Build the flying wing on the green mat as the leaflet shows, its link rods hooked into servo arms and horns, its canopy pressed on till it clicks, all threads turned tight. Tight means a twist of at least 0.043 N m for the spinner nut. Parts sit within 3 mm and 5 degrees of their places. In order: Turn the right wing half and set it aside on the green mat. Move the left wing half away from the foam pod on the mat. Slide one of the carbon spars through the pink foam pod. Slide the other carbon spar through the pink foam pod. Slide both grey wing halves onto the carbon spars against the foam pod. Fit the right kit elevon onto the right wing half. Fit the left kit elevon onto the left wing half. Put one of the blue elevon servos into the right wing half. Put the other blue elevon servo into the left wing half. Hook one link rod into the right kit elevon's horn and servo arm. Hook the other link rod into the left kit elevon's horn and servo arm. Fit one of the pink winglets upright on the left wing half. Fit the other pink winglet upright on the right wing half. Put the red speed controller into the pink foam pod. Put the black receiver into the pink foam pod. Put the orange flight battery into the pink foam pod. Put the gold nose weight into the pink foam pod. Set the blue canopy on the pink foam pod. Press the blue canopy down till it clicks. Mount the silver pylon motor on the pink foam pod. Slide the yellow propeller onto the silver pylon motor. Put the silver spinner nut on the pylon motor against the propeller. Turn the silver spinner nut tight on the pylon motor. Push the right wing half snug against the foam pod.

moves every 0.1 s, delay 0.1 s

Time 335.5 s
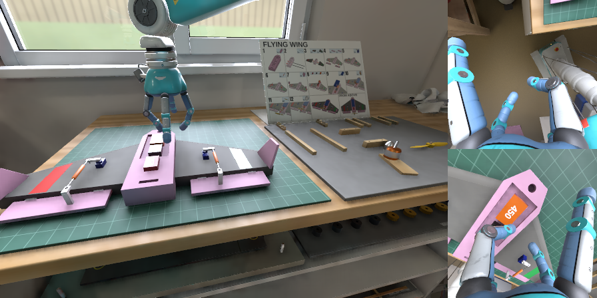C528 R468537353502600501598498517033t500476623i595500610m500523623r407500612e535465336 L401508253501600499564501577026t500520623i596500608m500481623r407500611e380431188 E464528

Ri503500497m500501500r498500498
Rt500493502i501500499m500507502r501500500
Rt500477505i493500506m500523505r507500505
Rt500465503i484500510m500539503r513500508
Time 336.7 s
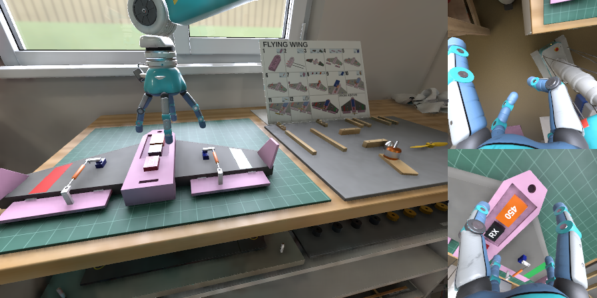C528 R467536353502600500598498517126t500430624i568500625m500570624r432500625e535465336 L401508253501600499564501577026t500520623i596500608m500481623r407500611e380431188 E464528

R521467498500503500500t500510499i491500498m500490499r509500498e523477504
R537468498500505500500t500507499i491500499m500490499r509500499e540473505
R552479497500507500500t500505500i489500500m500489500r511500500
R561491496499508500500t500505500i488500500m500488500r512500500
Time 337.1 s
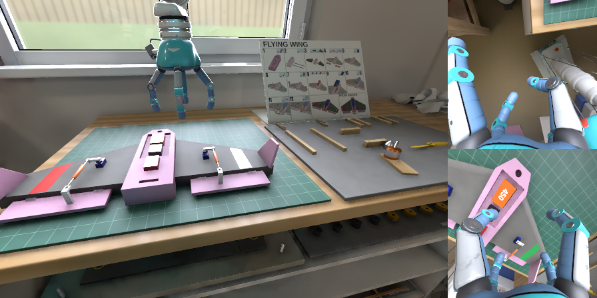C528 R479523353502600501599498512098t500444623i556500623m500555623r444500623e545456338 L401508253501600499564501577026t500520623i596500608m500481623r407500611e380431188 E464528

R565497496499508500500t500506500i488500500m500488500r512500500
R565499496500509500500t500507500i488500500m500488500r512500500
R565499495500509500500t500508500i488500500m500488500r512500500
R564498495499508500500t500508500i488500500m500488500r512500500
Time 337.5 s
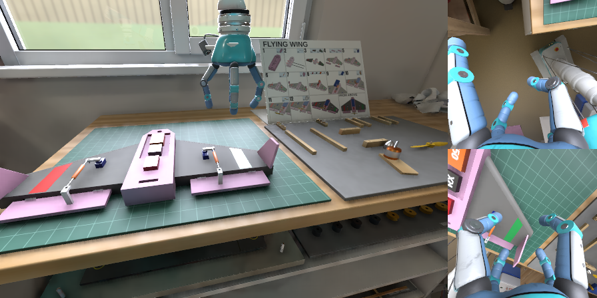C528 R506523352501600500600499499077t500451623i542500623m500541623r458500623e572451337 L401507253501600499564501577026t500520623i596500608m500481623r407500611e380431188 E464528

R564498496499508499500t500508500i488500500m500488500r512500500
R564499497500508499500t500512500i488500500m500488500r512500500
R565499496500509500500t500512500i488500500m500488500r512500500
R565499496500509500500t500512500i495500500m500494500r505500500
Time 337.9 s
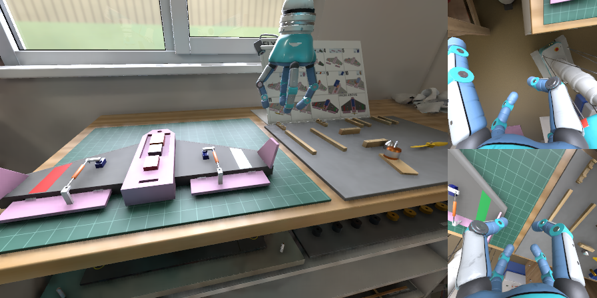C528 R534523350501600500599499487051t500463623i528500623m500528623r472500623e597449328 L401508253501600499564501577026t500520623i596500608m500481623r407500611e380431188 E464528

R564499496500508499500t500512500i494500500m500495500r506500500
R564498497500508499500t500503500i497500499m500497499r503500499
R564498497500509500500t500503498i491500497m500491497r509500497
R565499496500509500500t500503500i499500500m500499500r501500500
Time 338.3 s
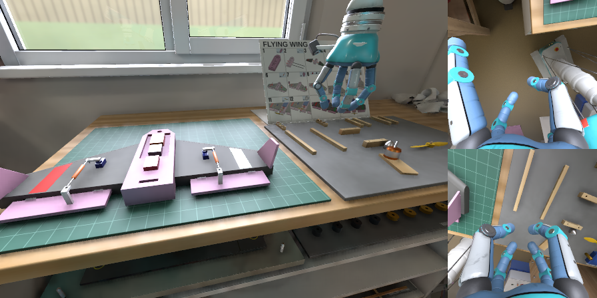C528 R562523349501600499596499474034t500474623i521500623m500521623r479500623e617447312 L401508253501600499564501577026t500520623i596500608m500481623r407500611e380431188 E464528

R565499496500508500500t500505499i496500499m500496499r504500499e524498459
R564499497500508500500i497500499m500497499r503500499e520499461
R564499497500508500500t500501501i501500501m500502501r499500501e515500465
R565499496499509499500t500502499i498500499m500498499r502500499e511499470
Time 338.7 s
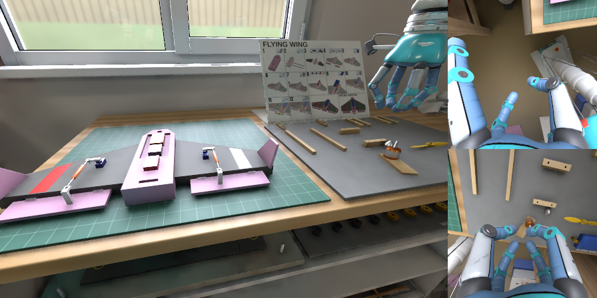C528 R590523348500600499592500462025t500478622i517500622m500517622r483500622e628446293 L401507253501600499564501577026t500520623i596500608m500481623r407500611e380431188 E464528

R564499497500509499500t500501500i504500501m500504501r496500501e508499475
R564500497500508499500t500501500i503500501m500503501r497500501e506499479
R562501496500508500500t500500501e504500485
R557504496500508500500e503502491
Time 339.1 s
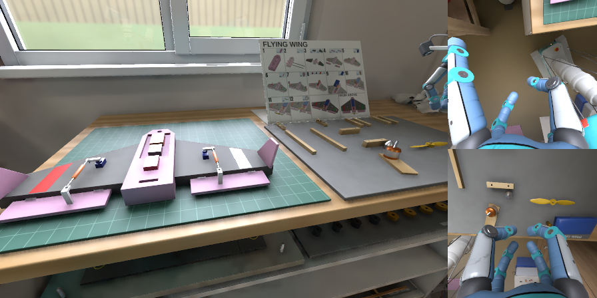C528 R618523347501600499587499450027t500479622i520500623m500520623r480500623e632445282 L401507253501600499564500577026t500520623i596500608m500481623r407500611e380431188 E464528

R545511497500506499500
R531518499500504499500
R517525499
R507529499
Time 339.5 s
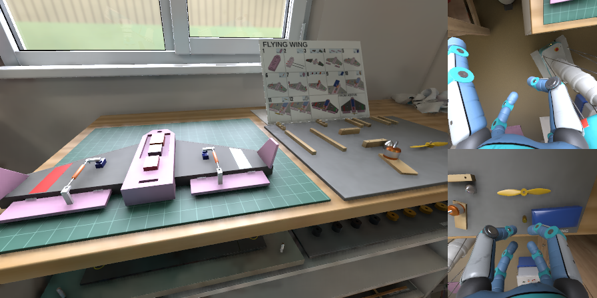C528 R636530347501600498582499443028t500479623i520500623m500520623r480500623e633446280 L401508253501600499564500577026t500520623i596500608m500481623r407500611e380431188 E464528

R502528499
R500522500
R500511500
hold
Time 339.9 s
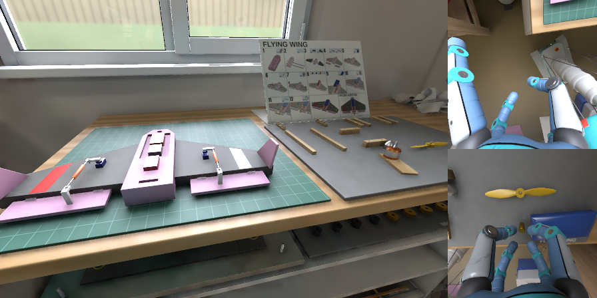C528 R637541347501600498582498443028t500479623i520500623m500520623r480500623e631447286 L401508253501600499564501577026t500520623i596500608m500481623r407500611e380431188 E464528

R500499499
hold
hold
hold
R500505499500501501500
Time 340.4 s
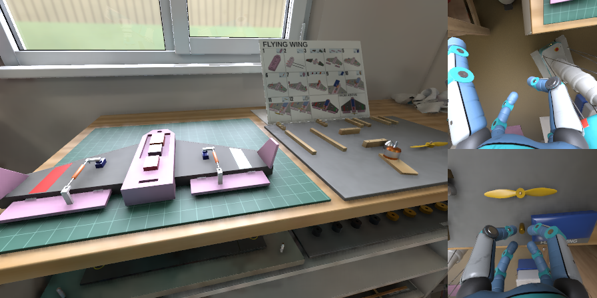C528 R637541346501600498582498443028t500479623i520500623m500520623r480500623e631448286 L401508253501600499564501577026t500520623i596500608m500481623r407500611e380431188 E464528

R500511499501501502500
R500512500
R500509500
R500504499
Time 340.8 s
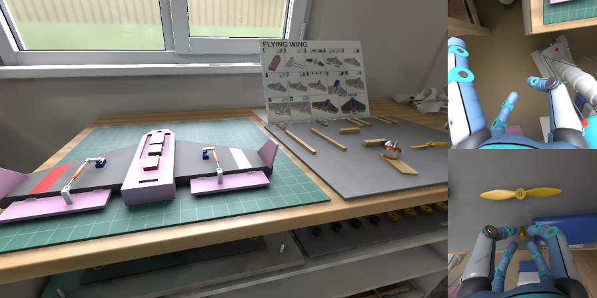C528 R636546346499600499582500442028t500479623i520500623m500520623r480500623e631448288 L401508253501600499564501577026t500520623i596500608m500481623r407500611e380431188 E464528

hold
hold
Rt500504500i496500500m500496500r504500500
Rt500505500i495500500m500495500r505500500
Rt500505500i495500500m500495500r505500500
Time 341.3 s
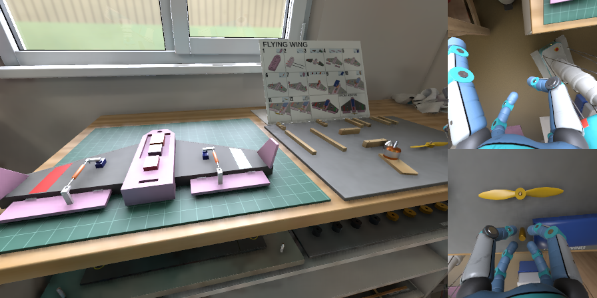C528 R637546346499600499582500442027t500480623i520500623m500520623r480500623e630448289 L401508253501600499564501577026t500520623i596500608m500481623r407500611e380431188 E464528

Rt500505500i495500500m500495500r505500500
Rt500505500i495500500m500495500r505500500
Rt500505500i495500500m500495500r505500500
Rt500505500i495500500m500494500r505500500
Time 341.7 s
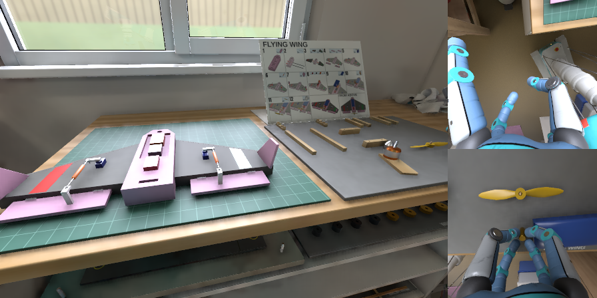C528 R637546346499600499582500442014t500487623i514500623m500514623r486500623e630448289 L401508253501600499564501577026t500520623i596500608m500481623r407500611e380431188 E464528

Rt500505500i494500500m500494500r506500500
Rt500501499i497500499m500497499r502500499
Rt500504497i494500496m500494496r506500496
hold
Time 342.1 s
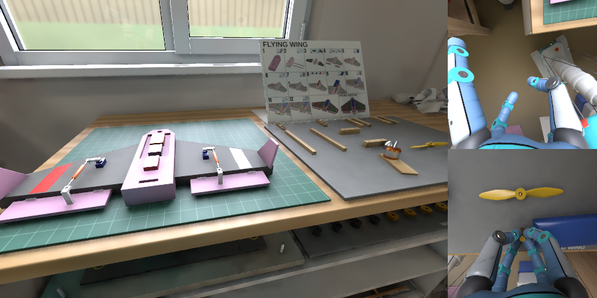C528 R637546346499600499582500442009t500489624i511500625m500511625r489500624e630448289 L401508253501600499564500577026t500520623i596500608m500481623r407500611e380431188 E464528

Rt500504498
hold
hold
R500487500
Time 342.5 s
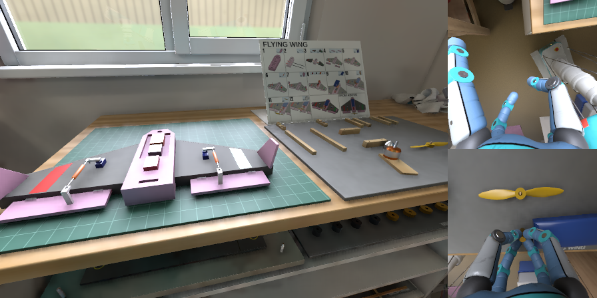C528 R637546346499600499582500442008t500489623i511500623m500511623r489500623e630448289 L401508253501600499564501577026t500520623i596500608m500481623r407500611e380431188 E464528

R498473501
R489461502
R477457505500501500500
R460468509500502500500
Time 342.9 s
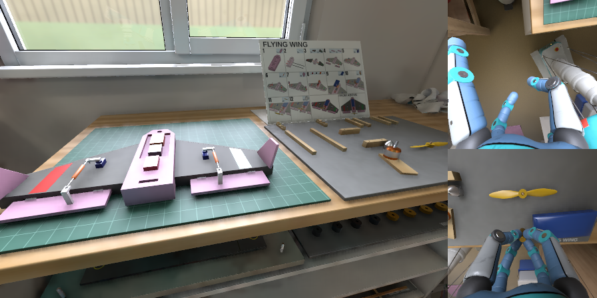C528 R634537347499600499582500442008t500489623i511500623m500511623r489500623e631446284 L401507253501600499564501577026t500520623i596500608m500481623r407500611e379431188 E464528

R445484513
R438496515500502500500
R437500515500502501500
R437501514500502501500
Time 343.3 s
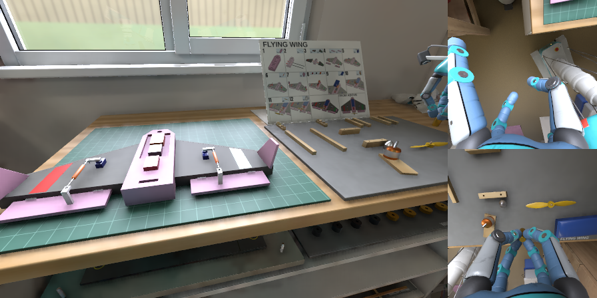C528 R613528352500600499580500440008t500489623i511500623m500511623r489500623e630444288 L401508253501600499564501577026t500520623i596500608m500481623r407500611e380431188 E464528

R438502514500502501500
R438502514500502500500
R438502514500502500500
R442501513500502501500r504500498
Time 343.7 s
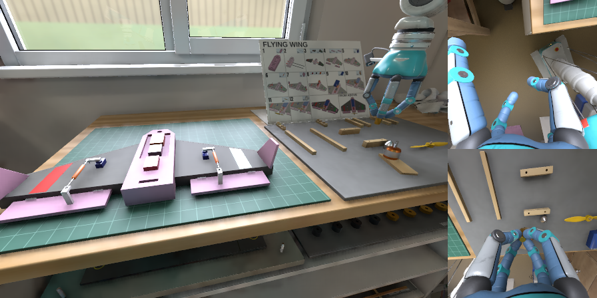C528 R585529358499600499579500438008t500489623i511500623m500511623r489500623e623446302 L401508253501600499564501577026t500520623i596500608m500481623r407500611e380431188 E464528

R449500511500502501500
R462500508
R474500506501501500500
R487499503
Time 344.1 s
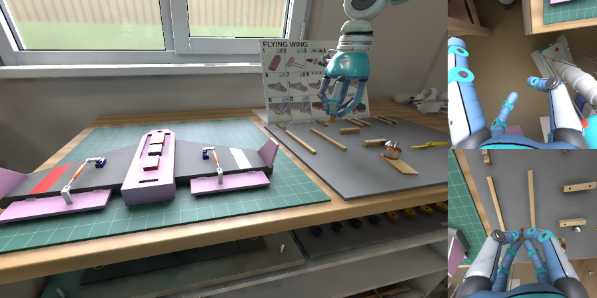C528 R563530362499600499577500436008t500489623i511500623m500511623r489500623e613450316 L401508253501600499564501577026t500520623i596500608m500481623r407500611e380431188 E464528

hold
hold
hold
hold
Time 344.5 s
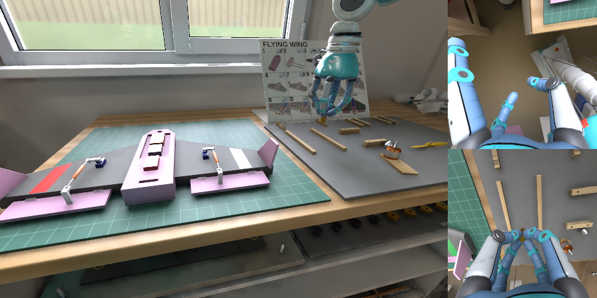C528 R560530363499600500577501436008t500489623i511500623m500511623r489500623e611450318 L401508253501600499564501577026t500520623i596500608m500481623r407500611e380431188 E464528

hold
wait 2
R501499500 B499500505
B496500518
B492500537
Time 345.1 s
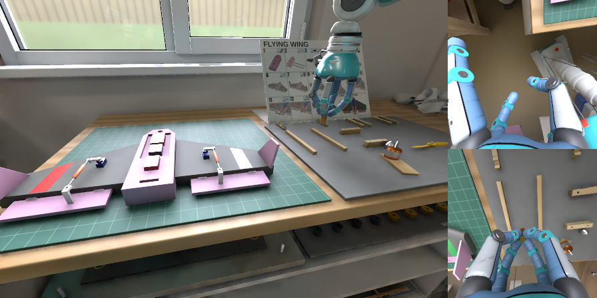C528 R560530363499600500577501436008t500489623i511500623m500511623r489500623e612450317 L401508253501600499564501577026t500520623i596500608m500481623r407500611e379431189 E464528

R500497498 L501498497 B490501551
R499498499 L500498497 B489502556
B490503554
B492505545
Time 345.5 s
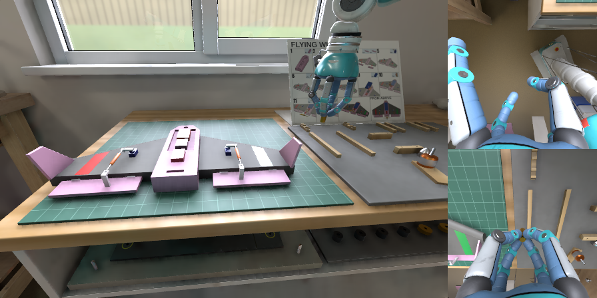C528 R560530363499600500577501436008t500489623i511500623m500511623r489500623e613450317 L401507252501600499564500577026t500520623i596500608m500481623r407500611e379431191 E464528

B496506528
R501499500
R502499499i495499498r505499498 L501499502
L502499500
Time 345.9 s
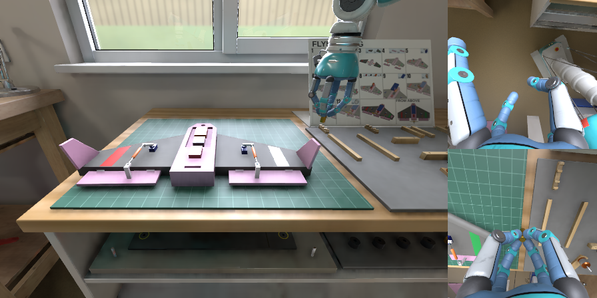C528 R560530363499600500577500436008t500489623i511500623m500511623r489500623e612450318 L401508252501600499564501577026t500520623i596500608m500481623r407500611e380431187 E464528

hold
L500499499
hold
hold
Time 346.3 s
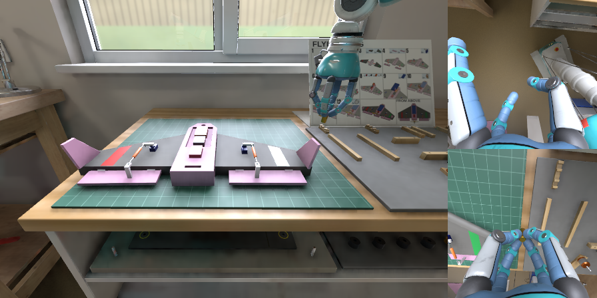C528 R560530363499600500577501436008t500489623i511500623m500511623r489500623e612450318 L401508253501600499564501577026t500520623i596500608m500481623r407500611e380431188 E464528

hold
R489498502 B500500500
R476499505500501500500
R463498508
